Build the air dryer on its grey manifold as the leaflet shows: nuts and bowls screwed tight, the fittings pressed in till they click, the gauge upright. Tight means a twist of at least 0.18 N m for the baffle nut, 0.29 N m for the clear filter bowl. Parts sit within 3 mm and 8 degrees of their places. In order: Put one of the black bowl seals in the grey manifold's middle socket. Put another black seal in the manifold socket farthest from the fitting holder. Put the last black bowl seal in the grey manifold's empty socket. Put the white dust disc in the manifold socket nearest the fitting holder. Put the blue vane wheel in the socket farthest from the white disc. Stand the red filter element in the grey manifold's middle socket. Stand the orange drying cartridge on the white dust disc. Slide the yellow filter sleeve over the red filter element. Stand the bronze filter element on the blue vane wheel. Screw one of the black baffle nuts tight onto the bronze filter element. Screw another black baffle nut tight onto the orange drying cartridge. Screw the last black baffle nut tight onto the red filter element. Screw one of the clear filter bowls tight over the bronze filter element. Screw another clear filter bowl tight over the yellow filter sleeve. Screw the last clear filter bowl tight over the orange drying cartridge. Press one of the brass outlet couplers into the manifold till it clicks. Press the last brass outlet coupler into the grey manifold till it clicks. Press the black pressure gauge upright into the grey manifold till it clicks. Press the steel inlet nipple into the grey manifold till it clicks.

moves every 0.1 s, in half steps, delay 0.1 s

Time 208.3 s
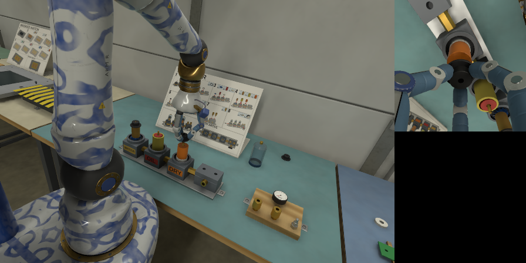C528 R497580402500600500400500498022t500483646i517510648m482510647e457482340

R502504499
R503510497
R502510499
R499508502
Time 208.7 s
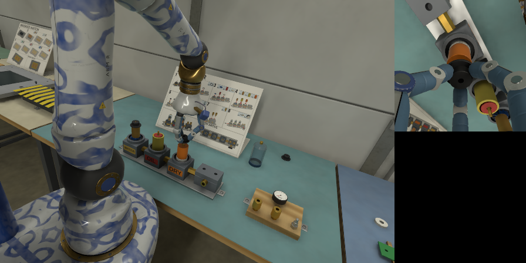C528 R497582401500600500400500498022t500483646i517510648m482510647e458482340

R499510502
R500510500
hold
hold
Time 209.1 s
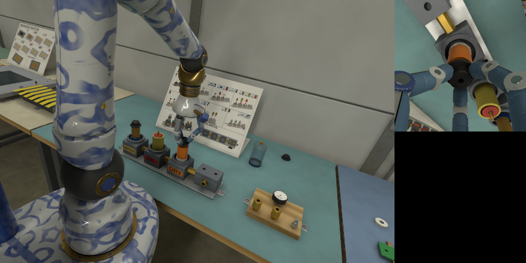C528 R497584401500600500400500498022t500483646i517510648m482510647e458482341

hold
R500504500
R500508500
R500508500
R500508500500506500500
